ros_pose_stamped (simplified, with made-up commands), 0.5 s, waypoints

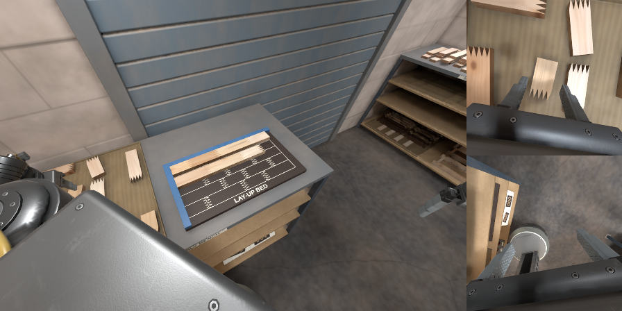R 506 -330 231, 0 0 -100, 0 -100 0, 110. L 124 728 82, 22 26 -94, 76 -65 0, 58. Base. Head 29 49. Camera 119 38 648, 58 32 -75, 48 -88 0
right_pose: {position: {x: 0.5058, y: -0.3302, z: 0.2311}, orientation: {x: 1.000, y: 0.000, z: 0.000, w: 0.000}}
right_gripper: {position: 0.1100}
left_pose: {position: {x: 0.1245, y: 0.7278, z: 0.0824}, orientation: {x: -0.896, y: -0.410, z: -0.156, w: 0.072}}
left_gripper: {position: 0.0578}
base: {forward: 0.0000, left: 0.0000, turn_left: 0.000}
head: {pan: 0.502, tilt: 0.847}

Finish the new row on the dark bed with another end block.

right_pose: {position: {x: 0.5058, y: -0.3303, z: 0.2311}, orientation: {x: 1.000, y: 0.000, z: 0.000, w: 0.000}}
left_pose: {position: {x: 0.1261, y: 0.7280, z: 0.0235}, orientation: {x: -0.895, y: -0.410, z: -0.156, w: 0.073}}
